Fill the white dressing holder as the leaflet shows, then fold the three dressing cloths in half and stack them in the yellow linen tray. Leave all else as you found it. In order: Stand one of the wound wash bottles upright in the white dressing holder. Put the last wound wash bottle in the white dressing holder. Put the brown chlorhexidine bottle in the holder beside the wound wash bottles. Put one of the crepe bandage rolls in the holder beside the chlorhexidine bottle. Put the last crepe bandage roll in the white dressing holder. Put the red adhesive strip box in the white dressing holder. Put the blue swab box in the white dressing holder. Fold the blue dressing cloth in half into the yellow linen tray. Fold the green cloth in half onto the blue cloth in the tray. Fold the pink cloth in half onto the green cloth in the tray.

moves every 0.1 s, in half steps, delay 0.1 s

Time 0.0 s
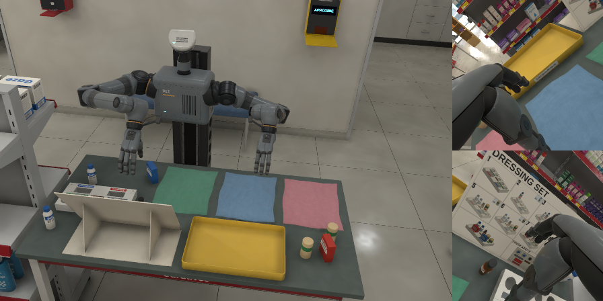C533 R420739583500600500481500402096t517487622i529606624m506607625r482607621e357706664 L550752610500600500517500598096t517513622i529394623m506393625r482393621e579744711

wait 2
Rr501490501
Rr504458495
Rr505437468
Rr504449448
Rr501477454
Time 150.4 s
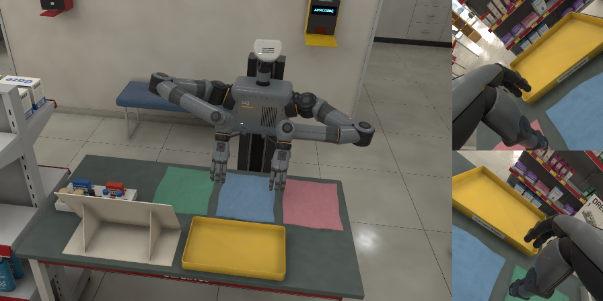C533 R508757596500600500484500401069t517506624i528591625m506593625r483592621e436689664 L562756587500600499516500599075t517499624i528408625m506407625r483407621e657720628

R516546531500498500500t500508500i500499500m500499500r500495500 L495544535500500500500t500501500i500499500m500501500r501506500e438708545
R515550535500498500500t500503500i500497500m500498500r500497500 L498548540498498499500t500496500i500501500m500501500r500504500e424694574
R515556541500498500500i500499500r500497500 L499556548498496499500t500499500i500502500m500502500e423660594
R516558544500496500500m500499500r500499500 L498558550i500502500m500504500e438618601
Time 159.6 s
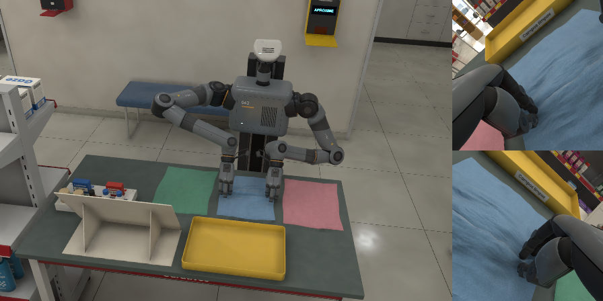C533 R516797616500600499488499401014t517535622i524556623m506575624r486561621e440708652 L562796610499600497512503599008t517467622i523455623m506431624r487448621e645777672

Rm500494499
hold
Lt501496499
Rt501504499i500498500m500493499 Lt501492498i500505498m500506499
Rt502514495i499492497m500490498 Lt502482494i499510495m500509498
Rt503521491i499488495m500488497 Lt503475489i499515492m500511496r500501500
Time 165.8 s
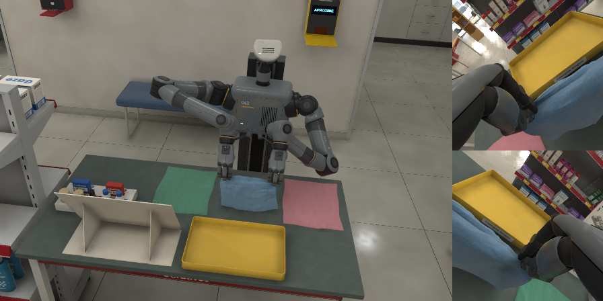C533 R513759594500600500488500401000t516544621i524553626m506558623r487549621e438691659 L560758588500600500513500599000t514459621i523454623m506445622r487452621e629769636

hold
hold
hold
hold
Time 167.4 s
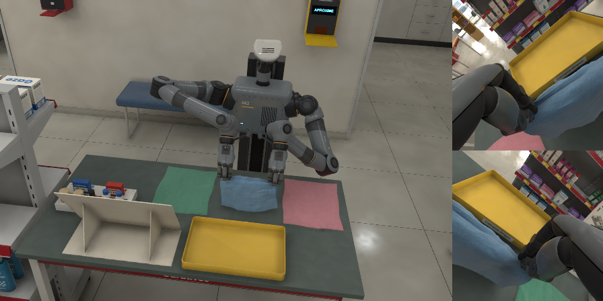C533 R513759594500600500488500401000t516544621i524553626m506558623r487549621e438691659 L560758588500600500513500599000t514459621i523454623m506445622r487452621e629769636

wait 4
R498500496 L499500494
R496500489 L499500489
R495502483 L497500485
R494502479 L494502479
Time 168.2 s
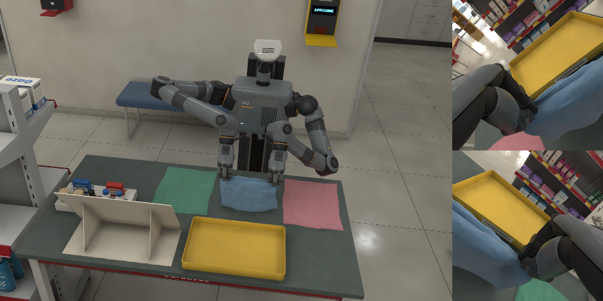C533 R513759593500600500488500401000t516544621i524553626m506558623r487549621e438691659 L560758587500600500513500599000t514459621i523454623m506445622r487452621e628768635

R492502472 L493502474
R490500468 L491502470
R491500467 L491500467
R491502467e509498489 L491500467499498502500
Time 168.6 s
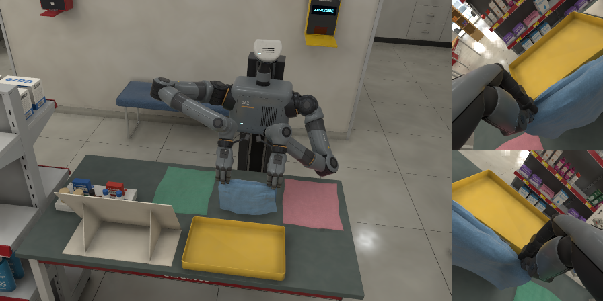C533 R511759587500600500488500401000t516544621i524553626m506558623r487549621e439692657 L558758581500600501513499599000t514459621i523454623m506445622r487452621e627767633

R491502467 L493502468
R491500467 L493502468
R490502468 L491502467
R488502467 L491502467
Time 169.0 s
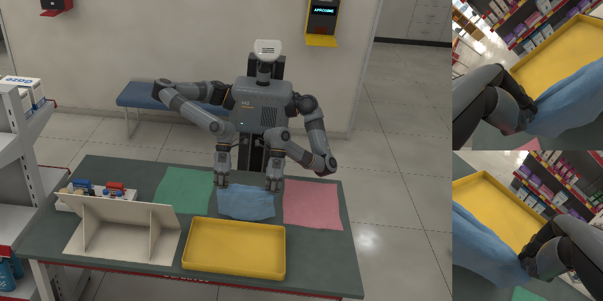C533 R509759580500600500488500401000t516544621i524553626m506558623r487549621e441692655 L556758574500600500512500599000t514459621i523454623m506445622r487452621e625765630

R489500466 L491502467
R491500467 L491502467
R493502468 L493500468
R491502467 L493500468
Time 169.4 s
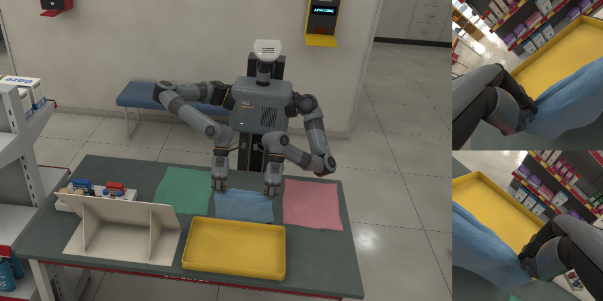C533 R507760573500600500488500401000t516544621i524553626m506558623r487549621e442694653 L554759567500600501512500599000t514459621i523454623m506445622r487452621e623763628

R491500467 L491502467
R491502467 L491502467500498500500
R490504468 L493504468
R493506468 L493506468
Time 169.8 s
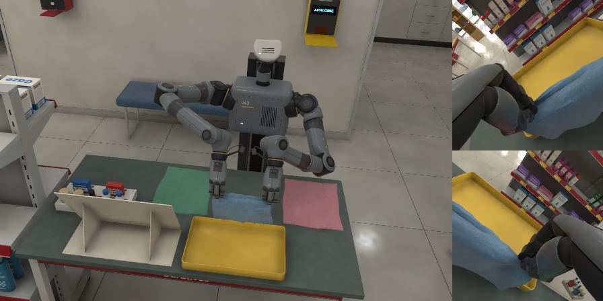C533 R505760565500600500488500401000t516544621i524553626m506558623r487549621e444695650 L552759560500600501512499599000t514459621i523454623m506445622r487452621e620761625

R493508468 L493510468
R493510468 L493510468
R493512471 L494512469e499490492
R494516469 L496516471
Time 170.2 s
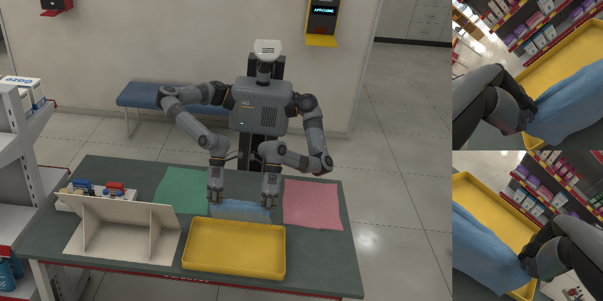C533 R504762558500600500488500401000t516544621i524553626m506558623r487549621e446698647 L550761553500600501511499599000t514459621i523454623m506445622r487452621e618759623

R496518471 L497518472
R496520473 L496520473
R496520473 L497522475
R496522473 L497522475
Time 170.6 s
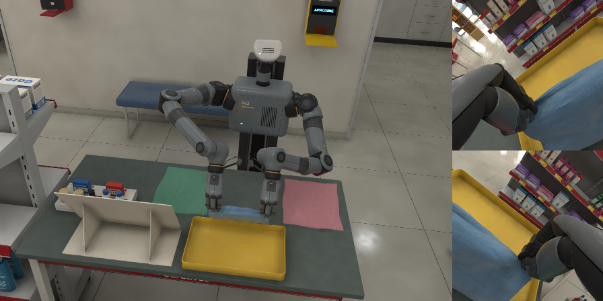C533 R502766552500600501488501401000t516544621i524553626m506558623r487549621e449701643 L549765546500600501511499599000t514459621i523454623m506445622r487452621e617757621

R496524476 L497522475
R496524476 L499522476497498500500
R497522475499500502500 L499524476
R497522475 L497524475
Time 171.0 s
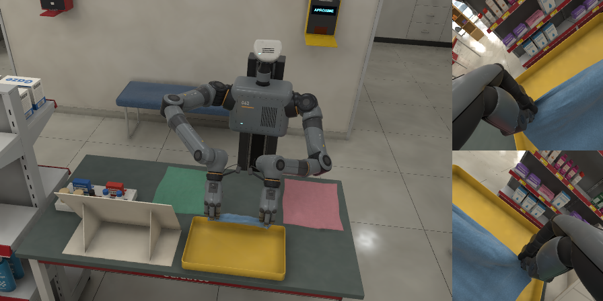C533 R502771546500600500488500401000t516544621i524553626m506558623r487549621e452704640 L548770541500600500511500599000t514459621i523454623m506445622r487452621e615757621

R497524475 L497522475
R495524475500500500500 L499522476
R496524476 L499524476
R497522475 L499524473
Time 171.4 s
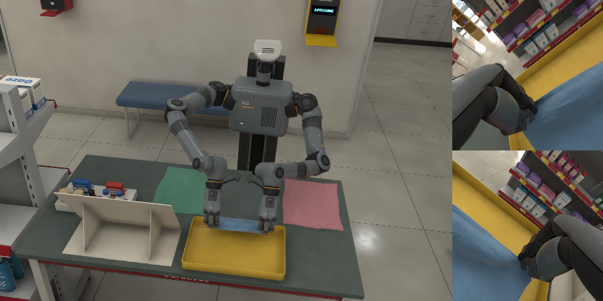C533 R501776540500600501488501401000t516544621i524553626m506558623r487549621e456708637 L547775535500600500511500599000t514459621i523454623m506445622r487452621e613756620

R497522475 L499522473
R496522476 L499522476
R496524476 L499522476
R496524473 L497522475
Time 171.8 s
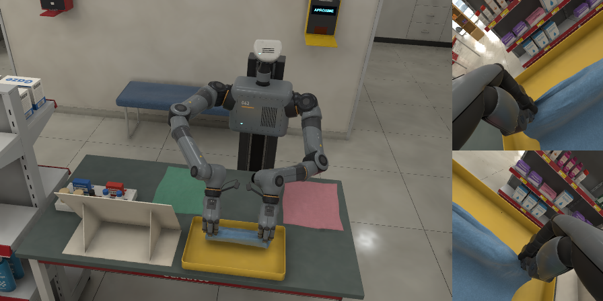C533 R501782535500600501489501401000t516544621i524553626m506558623r487549621e460712634 L547780529500600500511500599000t514459621i523454623m506445622r487452621e610755619

R496522473 L497522475
R497520475 L499522473
R497520475 L499522473
R496522473 L499520473
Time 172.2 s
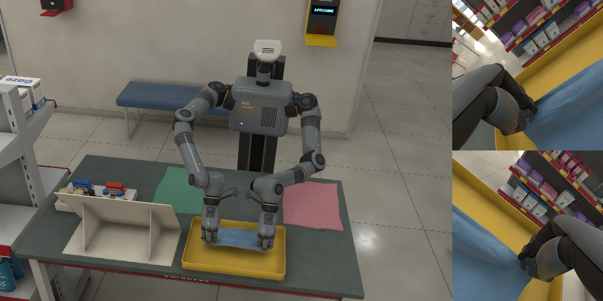C533 R500787529500600501489501401000t516544621i524553626m506558623r487549621e465717631 L546786524500600500511500599000t514459621i523454623m506445622r487452621e607754618

R496520471 L499518473
R496516471 L498516470
R496512473 L499514473
R496512479 L498510477
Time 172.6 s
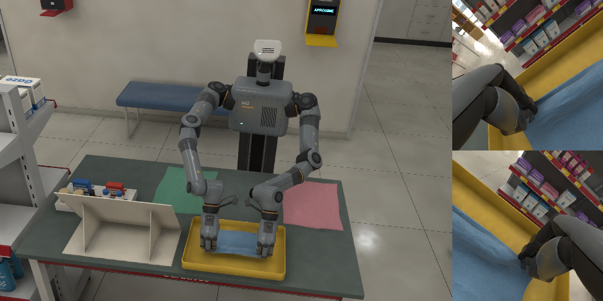C533 R499791523500600501489501401000t516544621i524553626m506558623r487549621e473722628 L545790518500600500511500599000t514459621i523454623m506445622r487452621e601750616

R497508485 L500506484
R497504487 L500504490
R498502493 L502502494
hold
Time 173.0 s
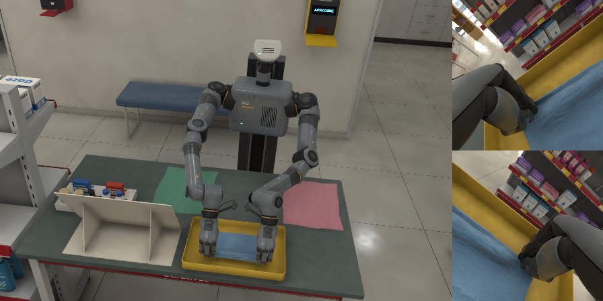C533 R499793519500600501489501401000t516544621i524553626m506558623r487549621e480725627 L545792514500600500511500599000t514459621i523454623m506445622r487452621e597748615

hold
hold
Rt505521490i498481492m500496498r500503500 Lt505482492i499513494m500502499r500497500
Rt502502498i500499498m500506500r499509500 Lt504499499i501493501m500492501r499492500
Rt501479502i502518500m500516501r498527502 Lt502518503i502476502m500481502r498475501
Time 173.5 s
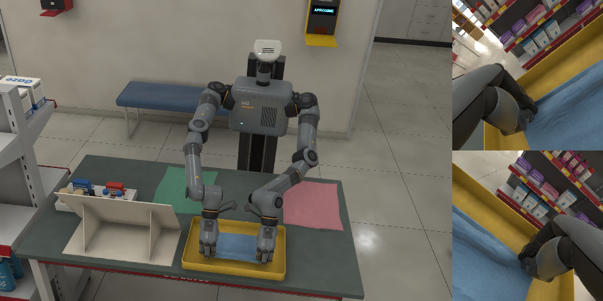C533 R499793519500600500489500401000t516544621i524553626m506558623r487549621e480725626 L545792514500600500511500599000t514459621i523453624m506445622r487452621e597748615

Rt501471502i502524499m500516501r497528501 Lt502525503i503471502r498472501
R502498501t502471502i502522499m500515501r498519499 L497498500m500485501r498481500
Rt501485500 Li501486498r499491499
Rt500496500m500504500 Lt500505500
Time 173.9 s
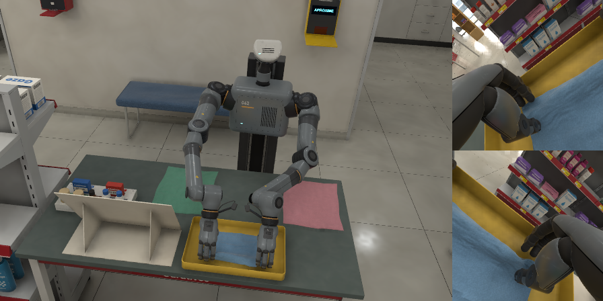C533 R499793519500600500488500401038t517519623i526574625m506575624r485577622e480725627 L545792513500600500511500599037t517480624i526427626m506426624r485425622e597747615

Ri500501500
Li500499500m500499500
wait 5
R500498500
L500498500
R500496500 L500496500
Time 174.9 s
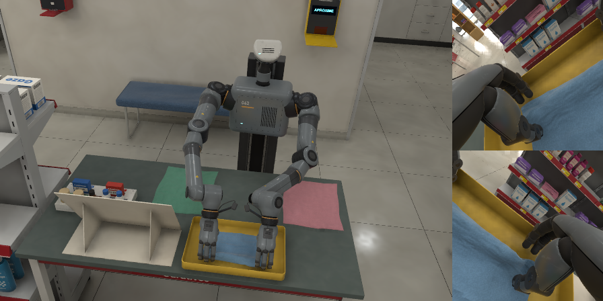C533 R499793519500600500489500401047t517515623i526578624m506579625r485578621e480725627 L545792513500600500511500599047t517485624i526421625m506421624r485422621e597747615

R500494500 L500494500
R499488502 L500488500
R499484502 L500482500
R499478504 L500476503
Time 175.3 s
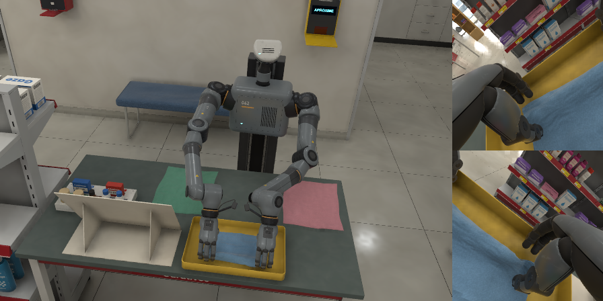C533 R499791519500600500488500401047t517515623i526578624m506579625r485578621e479724627 L545790513500600500511500599047t517485624i526421625m506421624r485422621e597747614

R499472507 L501472506
R497468510 L502472510
R500468513 L503470513
R500470516 L506470515e524500499
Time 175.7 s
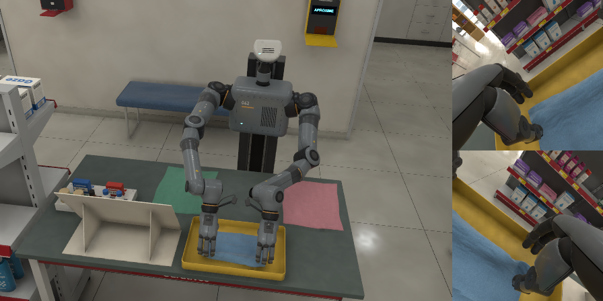C533 R498786520500600500488500401047t517515623i526578624m506579625r485578621e475720627 L545785514500600500511500599047t517485624i526421625m506421624r485422621e599747614

R499472517 L506472515
R497474516 L505476517
R499478514 L504478514
R498484512 L502484510
